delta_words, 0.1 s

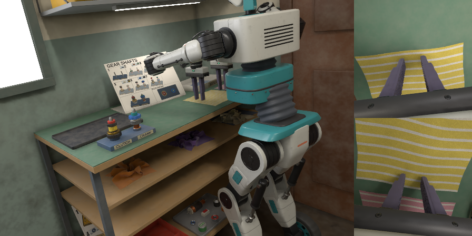R 219 403 1655, -1 100 1, -67 -1 75, 35. L 70 404 1520, 0 100 1, -67 -1 74, 36. Base. Camera 429, -4 31 95, 99 14 0

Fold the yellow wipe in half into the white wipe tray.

R right 1 down 1 near 1 L right 1 near 1 B500500500
